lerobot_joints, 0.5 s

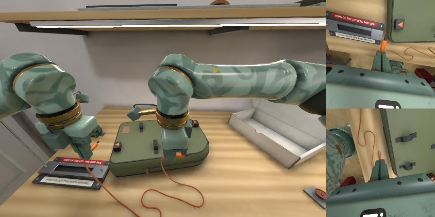R joints 124 18 -88 111 -106 110 -37, 409 -18 983, -1 1 -100, 100 10 0, 2. L joints 105 52 -65 127 -130 142 15, 411 217 985, 0 0 -100, -11 -99 0, 2. Torso joints 201. Base. Head 0 32. Camera 219 0 1255, 85 0 -53, 0 -100 0
{"right_j1.pos": 123.7, "right_j2.pos": 17.6, "right_j3.pos": -87.9, "right_j4.pos": 110.9, "right_j5.pos": -105.7, "right_j6.pos": 110.1, "right_j7.pos": -37.3, "right_grip.pos": 2, "left_j1.pos": 104.5, "left_j2.pos": 52.4, "left_j3.pos": -65.1, "left_j4.pos": 126.8, "left_j5.pos": -129.9, "left_j6.pos": 141.6, "left_j7.pos": 15.4, "left_grip.pos": 2, "t1.pos": 201.0, "forward.pos": 0.0, "left.pos": 0.0, "turn_left.pos": 0.0, "pan.pos": 0.0, "tilt.pos": 32.0}

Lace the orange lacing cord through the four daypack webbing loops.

{"right_j1.pos": 123.7, "right_j2.pos": 17.4, "right_j3.pos": -88.5, "right_j4.pos": 109.5, "right_j5.pos": -105.9, "right_j6.pos": 110.0, "right_j7.pos": -38.6, "right_grip.pos": 0, "left_j1.pos": 104.1, "left_j2.pos": 52.2, "left_j3.pos": -64.7, "left_j4.pos": 127.0, "left_j5.pos": -130.1, "left_j6.pos": 142.0, "left_j7.pos": 17.6, "left_grip.pos": 0, "t1.pos": 201.0, "forward.pos": 0.0, "left.pos": 0.0, "turn_left.pos": 0.0, "pan.pos": 0.1, "tilt.pos": 32.0}
